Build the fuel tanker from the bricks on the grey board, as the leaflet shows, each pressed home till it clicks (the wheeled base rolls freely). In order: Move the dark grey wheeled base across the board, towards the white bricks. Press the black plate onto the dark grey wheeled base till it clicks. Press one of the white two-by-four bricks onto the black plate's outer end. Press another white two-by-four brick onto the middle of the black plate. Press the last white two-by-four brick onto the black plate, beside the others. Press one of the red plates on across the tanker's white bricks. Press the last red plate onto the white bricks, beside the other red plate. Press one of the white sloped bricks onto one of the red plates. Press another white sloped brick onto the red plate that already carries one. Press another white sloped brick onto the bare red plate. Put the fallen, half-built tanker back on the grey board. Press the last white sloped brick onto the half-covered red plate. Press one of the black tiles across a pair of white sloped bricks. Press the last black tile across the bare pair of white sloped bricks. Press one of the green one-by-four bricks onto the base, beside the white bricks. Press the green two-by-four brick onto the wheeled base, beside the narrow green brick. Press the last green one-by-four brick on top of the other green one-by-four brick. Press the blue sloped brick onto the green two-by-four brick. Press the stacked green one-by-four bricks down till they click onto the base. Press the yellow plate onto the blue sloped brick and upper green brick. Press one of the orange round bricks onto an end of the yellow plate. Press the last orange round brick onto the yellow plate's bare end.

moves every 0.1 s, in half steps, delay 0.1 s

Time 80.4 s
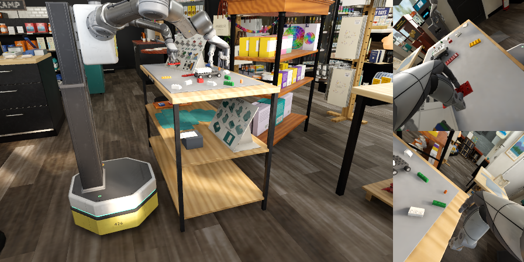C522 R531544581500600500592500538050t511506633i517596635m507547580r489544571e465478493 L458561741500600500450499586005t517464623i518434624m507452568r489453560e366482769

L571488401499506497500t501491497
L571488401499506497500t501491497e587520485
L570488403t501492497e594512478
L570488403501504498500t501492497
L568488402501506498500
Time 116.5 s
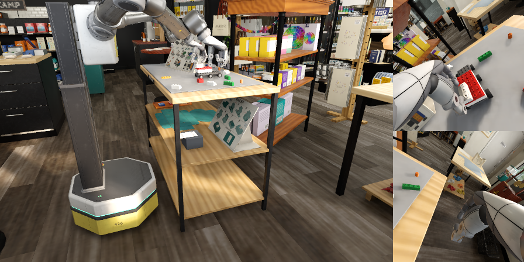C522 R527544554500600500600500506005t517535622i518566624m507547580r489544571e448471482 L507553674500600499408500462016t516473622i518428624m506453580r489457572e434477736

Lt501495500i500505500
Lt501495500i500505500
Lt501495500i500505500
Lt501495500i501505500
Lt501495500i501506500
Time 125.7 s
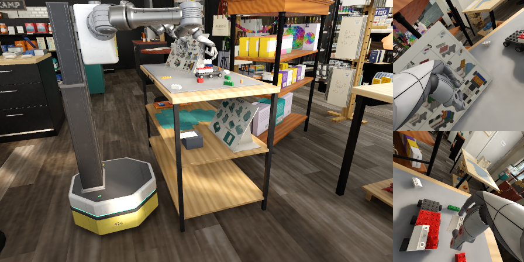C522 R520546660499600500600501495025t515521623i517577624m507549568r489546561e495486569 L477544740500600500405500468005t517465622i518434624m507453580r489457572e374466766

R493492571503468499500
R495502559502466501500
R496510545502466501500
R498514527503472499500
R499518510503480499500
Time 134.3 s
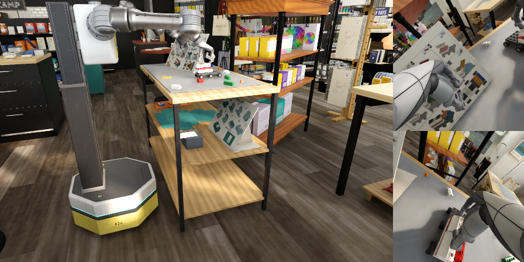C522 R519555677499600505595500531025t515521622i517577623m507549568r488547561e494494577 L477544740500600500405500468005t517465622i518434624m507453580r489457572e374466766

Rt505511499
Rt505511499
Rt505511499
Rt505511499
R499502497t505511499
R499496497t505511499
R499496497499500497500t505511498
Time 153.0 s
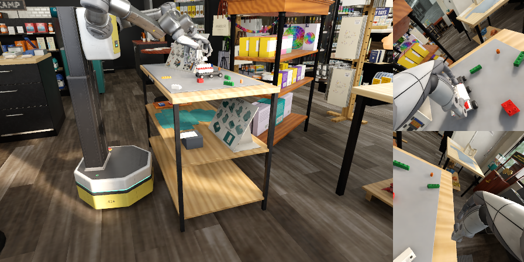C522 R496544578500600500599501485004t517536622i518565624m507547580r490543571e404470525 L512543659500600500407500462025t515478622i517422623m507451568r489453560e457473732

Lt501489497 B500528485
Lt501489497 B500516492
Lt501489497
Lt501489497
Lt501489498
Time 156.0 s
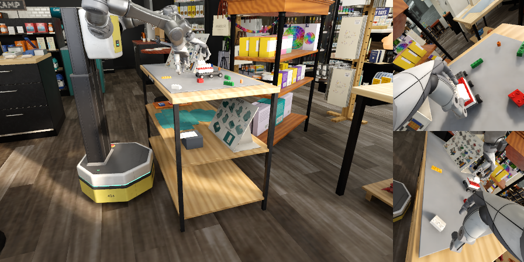C522 R481555591501600500524500597032t514517624i516584626m507547580r490543571e402471537 L510549664500600500406500467025t515478622i517422624m507451568r489453560e459477740

R481518513498440502500 Lt500489498
R483516511498440502500 Lt500489497
R485516511498442500500e551522521 Lt500489497
R485516509500442500500e551520523 Lt500489497
R488512507500442502500 Lt500489498
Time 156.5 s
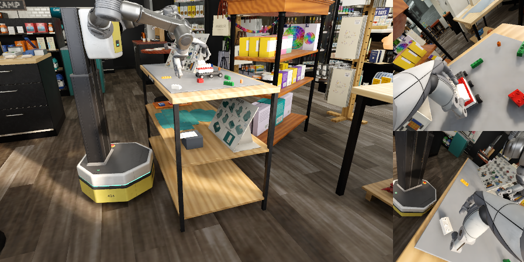C522 R476561594500600500470500596032t514517624i516584626m507547580r490543571e413478540 L510549664500600500406500467025t515478622i517422624m507451568r489453560e459477740

R490512507498442502500 Lt500489498
R494512506498442500500 Lt500489498
R496510504498442500500 Lt501489497
R496510504498446500500e544516529 Lt501489497
R498508502498456500500 Lt501489497
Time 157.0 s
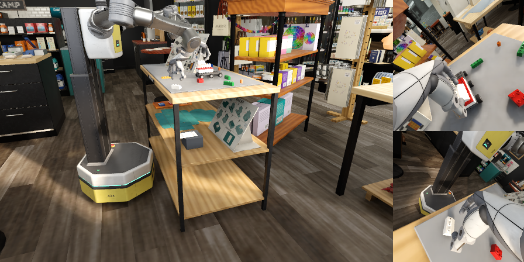C522 R474564595500600500425500566032t514517624i516584626m507547580r490543571e423483546 L510549664500600500406500467025t515477622i517422624m507451568r489453560e459477740

R498504502498470500500 Lt501489497
R498500502500486500500 Lt501489498
R498498502500496500500 Lt501489498
Lt501489498
Lt501489497
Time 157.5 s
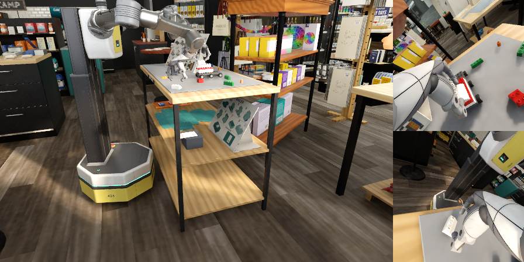C522 R474566595500600500411500546032t514517624i516584626m507547580r490543571e428484549 L510549664500600500406500467024t515477622i517422624m507451568r489453560e459477740

R498498502 L500500504
L502502504502502500500
L504508502
L502516502502502498500
L498518502
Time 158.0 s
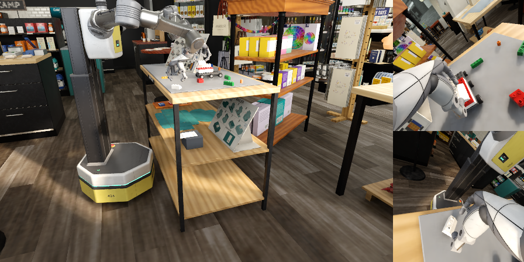C522 R474566596500600500412500547032t514517624i516584626m507547580r490543571e428484549 L511550665500600501405500468024t515477622i517422624m507451568r489453560e459478739

L496514504500500500500
L496510504
L498506504
L498504504
hold
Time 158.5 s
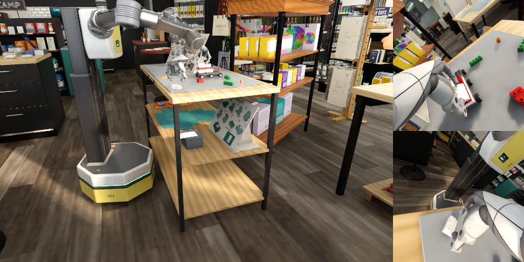C522 R474566595500600500412500547032t514517624i516584626m507547580r490543571e428484549 L511554665500600502405501468024t515477622i517422624m507451568r489453560e459480739

L498502502
L498502502
L496504502
L496504502
hold
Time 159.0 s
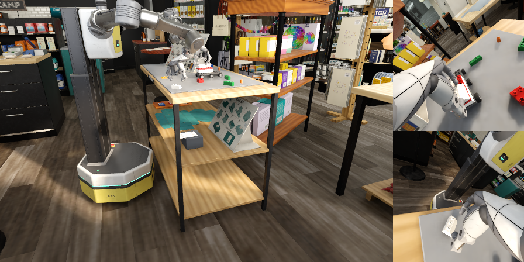C522 R474566595500600500412500547032t514517624i516584626m507547580r490543571e428484549 L511555665500600502405501468024t515477622i517422624m507451568r489453560e459481739

L498504502
hold
hold
L498500502t501491498i501510497
L498498502t500496499i500504499
Lt500501500i500499500
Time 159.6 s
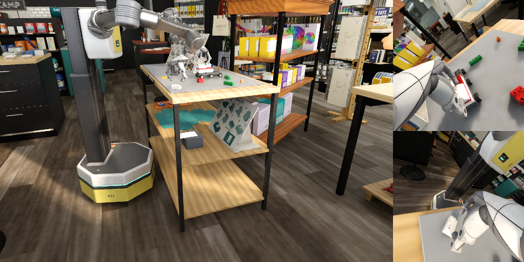C522 R474566595500600500412500547032t514517624i516584626m507547580r490543571e428485549 L511555665500600502405501468025t515478622i517422624m507451568r489453560e459481739

hold
L496496502t500501500i500498500
Lt500502500i500497500m500501502r500501502
Lt499503500i499496500m500501506r500502505
L498496504m500502508r500503507e500498494
L498490504498500500500m500501508r500502507e500494498
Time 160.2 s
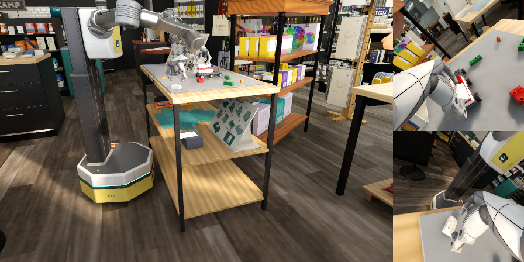C522 R474566595500600500412500547032t514517624i516584626m507547580r490543571e428484549 L511555665500600502405501468028t515480622i517419624m507452570r489454562e459481739

L498486504494500502500t500498501i500501500m500500507r500501506e500494506
L498490504t501495501i501505500r500500504
L498494506t501495500
L498496506t500498500i500504500
L498498508t500499500i500505500
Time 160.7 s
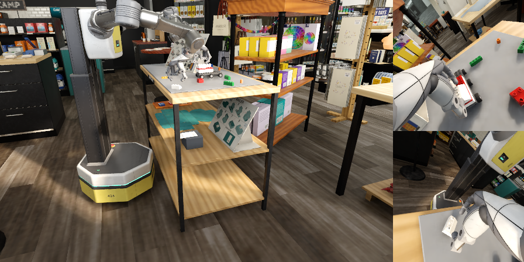C522 R474566596500600500412500547032t514517624i516584626m507547580r490543571e428484549 L511553665499600499405499468025t515478623i517420624m507453580r489457571e459479741

Lt501496500i501505500
Li501506500
Lt501495500i501505500
Lt501495500i500505500
Lt501495500i500505500
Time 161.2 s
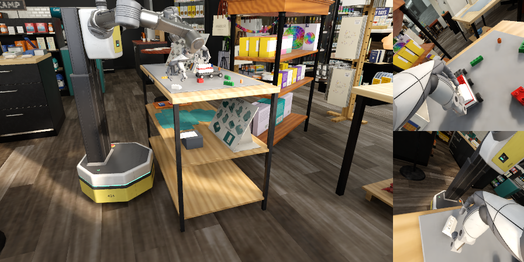C522 R474566595500600500412500547032t514517624i516584626m507547580r490543571e428484549 L511553666499600499405499468016t516473622i518428624m507453580r489456571e459479742

Lt501495500i500505500
Lt501495500i501506500
Lt501495500i501506500
Lt501495500i501505500
Lt501495500
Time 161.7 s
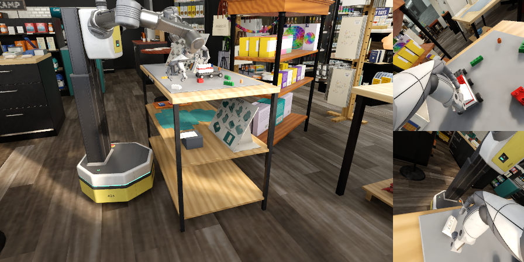C522 R474566595500600500412500547032t514517624i516584626m507547580r490543571e428484549 L511553666499600499405499468004t517465622i519436624m507453580r489456571e459479742

Lt500499500i500502499
Lt500498499i500503498
L498492502t499505500i499497500
L498486502t498514502i498485502
L498486500t496521502i497477502
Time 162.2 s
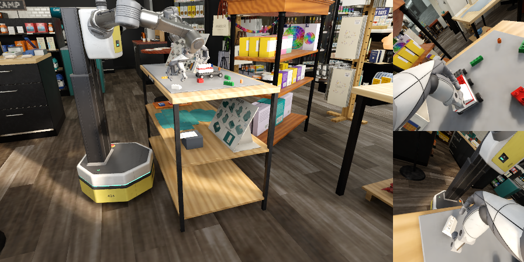C522 R474566595500600500412500547032t514517624i516584626m507547580r490543571e428484549 L511553666499600499405499468000t518462622i519440623m507453580r489456571e459479742

L498490500i498480501
L498492500t498510500
L498494500
L498494500
L498494500500500498500
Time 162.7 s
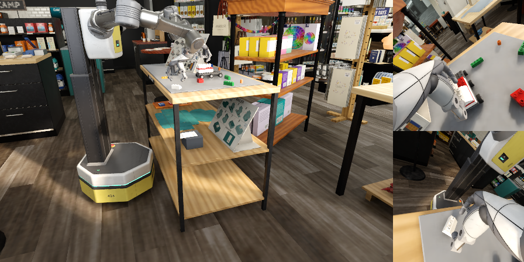C522 R474566595500600500412500547032t514517624i516584626m507547580r490543571e428484549 L511551666499600499405499468032t514483624i516416625m507453580r489456571e459478741

hold
L498496502
L498494502
hold
L498496500
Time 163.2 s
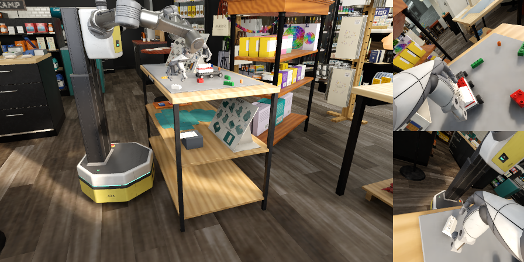C522 R474566595500600500412500547032t514517624i516584626m507547580r490543571e428484549 L511550665500600500405500468033t514483624i516415625m507453580r489456571e459478741

hold
L498498502
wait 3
L498500502t501496498i500504498
L498502504t501494498i500505498
L496504504502500500500i500505499
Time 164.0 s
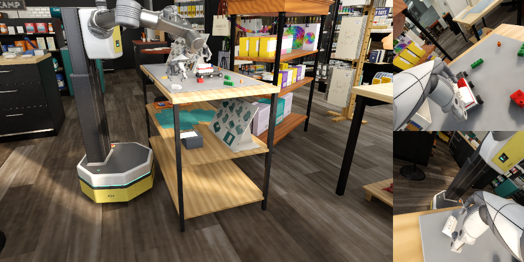C522 R474566595500600500412500547032t514517624i516584626m507547580r490543571e428484549 L511550665500600500405500468033t514483624i516415625m507453580r489456571e459478741

L496506504i500504500
L498506504500500500500t500499500i500505500
L498506504i501505500
L498504504t500498500i500505500
L496504504t501496500i501505500
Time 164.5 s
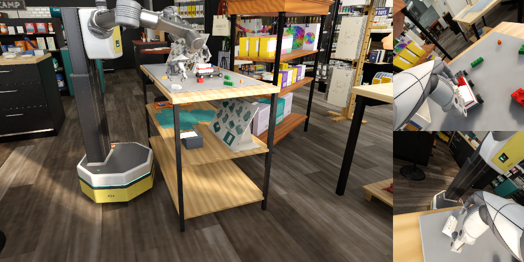C522 R474566595500600500412500547032t514517624i516584626m507547580r490543571e428484549 L511552666500600500405500468022t515477622i517424623m507453580r489456571e459479741

L496506504t501496500i501505500
L498506504t501496500i501505500
Lt500496500i500505500
Lt501496500i500505500
Lt500496500i500505500
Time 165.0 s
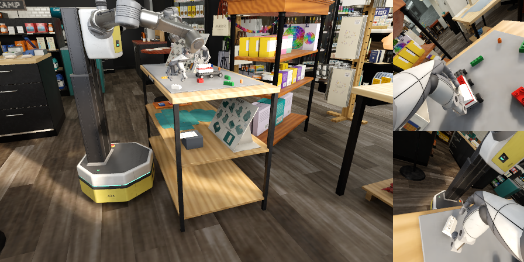C522 R474566595500600500412500547032t514517624i516584626m507547580r490543571e428484549 L511554666500600500405500468014t516473622i518431624m507453580r489456571e459480741

Lt501496500i501505500
Lt501496500i501505500
Lt501496500
L498504502t501496500
L496512502t501496501
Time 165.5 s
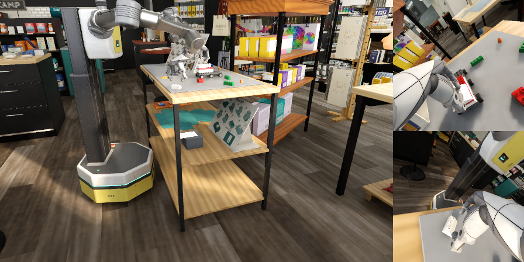C522 R474566595500600500412500547032t514517624i516584626m507547580r490543571e428484549 L511553666500600500405500468004t517466622i519438624m507453580r489456571e459480741

L496516502t501496501
L498522502t501497501
L498524502t499500500i500503499
L496530502t500498500i501506498m500500498r500500498
L498534502t500495499i502510496m500500496r500500497
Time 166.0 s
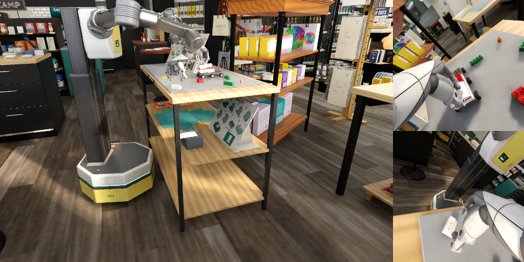C522 R474566596500600500412500547032t514517624i516584626m507547580r490543571e428485549 L511555666501600500405501468000t518458620i520440623m507453580r489456571e459482741

L498538504t500494500r500500497e500516492
L498528506t500495499m500500497r500500497e500510498
Lt500502502i499494503m500500504r500500503
hold
Li499495502
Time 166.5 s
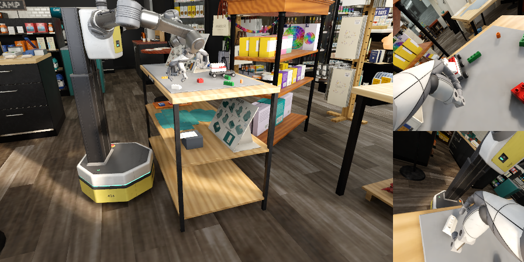C522 R475566595500600500412500547032t514517624i516584626m507547580r490543571e428485549 L511561666500600500405500468000t519457620i521444622m507453576r489456568e459484741

Li499498500
hold
L500500500i499500500
hold
hold
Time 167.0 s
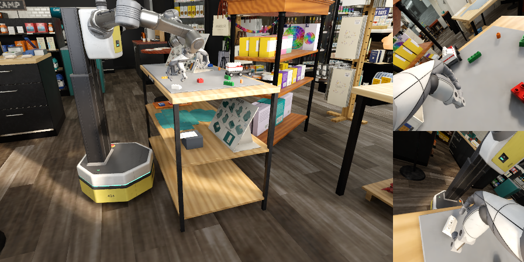C522 R474566595500600500412500547032t514517624i516584626m507547580r490543571e428485549 L511561666500600500405500468000t518459622i519439624m507453580r489456571e459484740

L498498502
hold
hold
hold
hold
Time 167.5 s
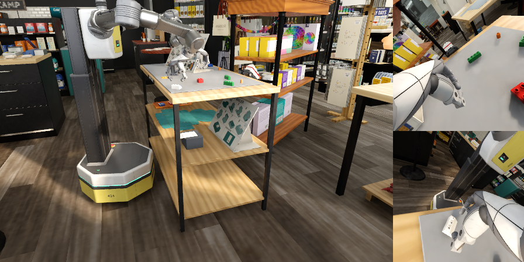C522 R474566595500600500412500547032t514517624i516584626m507547580r490543571e428484549 L511561666500600500405500468000t518459622i519439624m507453580r489456571e459484740

hold
hold
hold
hold
hold
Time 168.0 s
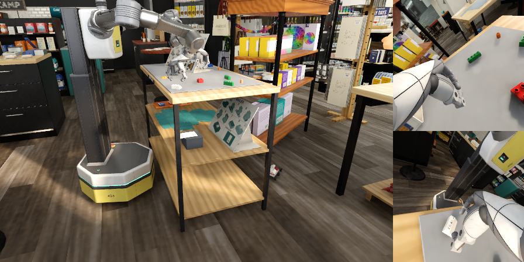C522 R474566595500600500412500547032t514517624i516584626m507547580r490543571e428484549 L511561666500600500405500468000t518459622i519439624m507453580r489456571e459484740

hold
hold
hold
hold
hold
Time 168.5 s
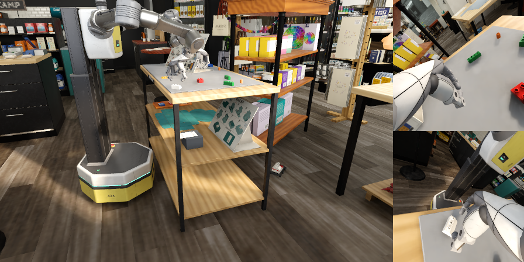C522 R474566595500600500412500547032t514517624i516584626m507547580r490543571e428485549 L511561666500600500405500468000t518459622i519439624m507453580r489456571e459484740

hold
hold
hold
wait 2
L498502502
L498508502
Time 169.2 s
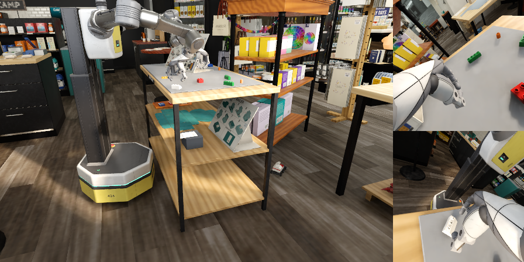C522 R474566595500600500412500547032t514517624i516584626m507547580r490543571e428485549 L511561666500600500405500468000t518459622i519439624m507453580r489456571e459484740

hold
L498502502
hold
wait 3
L496498504
hold
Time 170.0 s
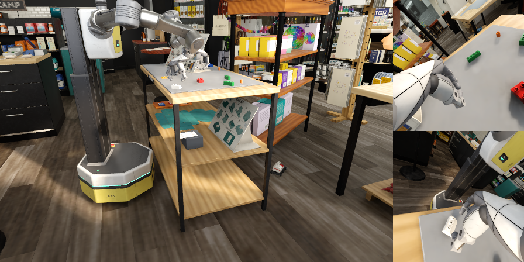C522 R474566595500600500412500547032t514517624i516584626m507547580r490543571e428485549 L511562666500600500405500468000t518459622i519439624m507453580r489456571e459485740

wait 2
L498496502t500503501i500498500
hold
L498494502
Lt500501500
hold
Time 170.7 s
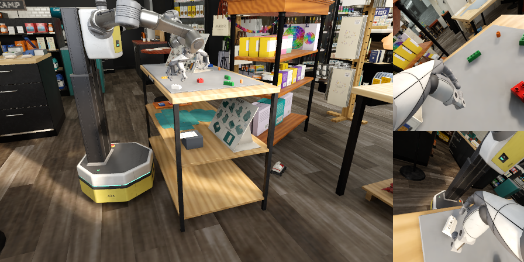C522 R474566595500600500412500547032t514517624i516584626m507547580r490543571e428485549 L511562666500600500405500468000t518461623i519437624m507453580r489456571e459485740

L498496502
hold
hold
hold
L496486502t499503500i499497500
L496476502t499506500i499494500
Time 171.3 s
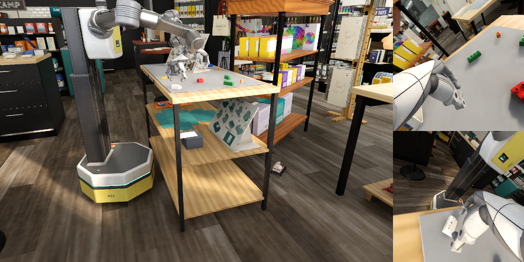C522 R474566595500600500412500547032t514517624i516584626m507547580r490543571e428485549 L511561666500600500405500468000t518462623i519437624m507453580r489456571e459485740

L498474502t499509500i499491500
L498476500t498511500i498489500
L498476500t498511500i498489500
L498476500t498512500i498489500
L500478500t498510501i499491501
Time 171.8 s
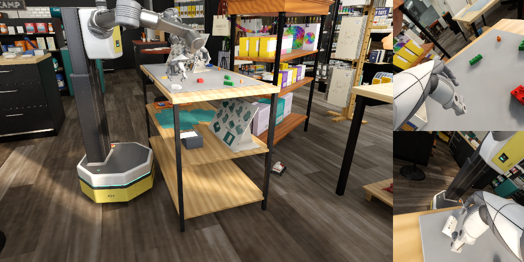C522 R474566595500600500412500547032t514517624i516584626m507547580r490543571e428485549 L511556666500600500405500468019t516474623i517424624m507453580r489456571e459481741

L498480500
L498480500
L498482500t500501501
L498486500
L498490502e498490496
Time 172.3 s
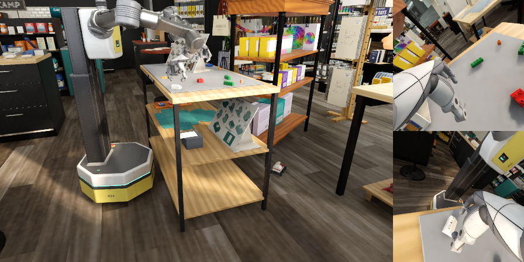C522 R474566595500600500412500547032t514517624i516584626m507547580r490543571e428485549 L511551665500600500405500468033t514483624i516416625m507453580r489456571e459479741

L498494502e500496492
L498496502e500502496
hold
hold
hold
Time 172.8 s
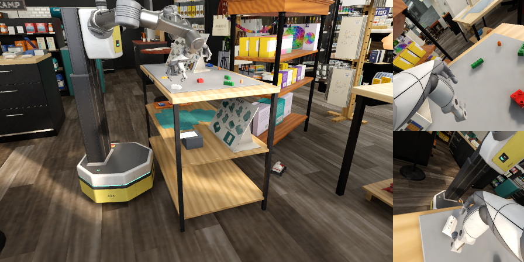C522 R474566595500600500412500547032t514517624i516584626m507547580r490543571e428485549 L511550665500600500405500468033t514483624i516416625m507453580r489456571e459477741

B501497500
B502493500
B503487500
B504482500
B505476500
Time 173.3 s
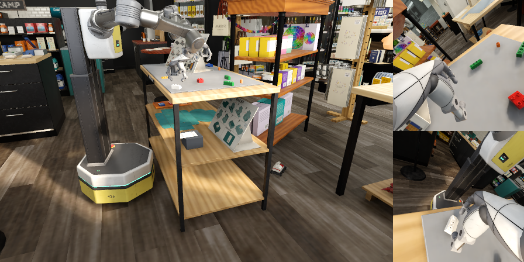C522 R475566593500600500412500547032t514517624i516584626m507547580r490543571e429485546 L512549663500600500405500468033t514483624i516416625m507453580r489456571e460477738

B506471500
B507466500
B508462500
B509457500
B510453500
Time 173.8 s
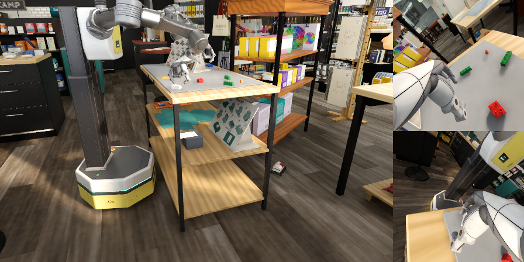C522 R480566577500600500412500547032t514517624i516584626m507547580r490543571e433485530 L516550647500600500405500468033t514483624i516416625m507453580r489456571e464477722

B511450500
B511446500
B512443500
B513440500
B514438499
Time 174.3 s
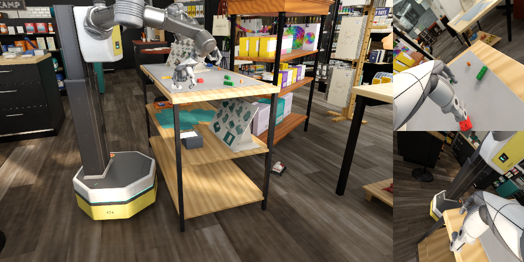C522 R487566549500600500412500547032t514517624i516584626m507547580r490543571e441485503 L524550619500600500405500468033t514483624i516416625m507453580r489456571e471477694

B514436499
B514434500
B514433500
B514433500
B514433500
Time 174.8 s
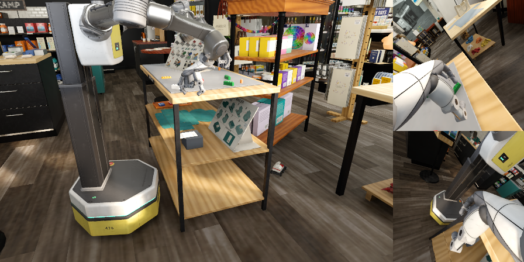C522 R496566518500600500412500547032t514517624i516584626m507547580r490543571e450484468 L532550588500600500405500468033t514483624i516416625m507453580r489456571e481477660

B515433500
B515433499
B514434499
B513436500
B513439500
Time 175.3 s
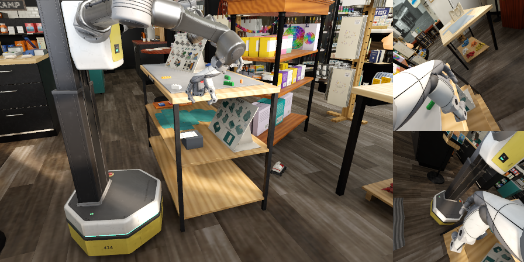C522 R506566479500600500412500547032t514517624i516584626m507547580r490543571e459484433 L543550549500600500405500468033t514483624i516416625m507453580r489456571e491477624

B513441500
B512444500
B511446500
B511450500
B510454500
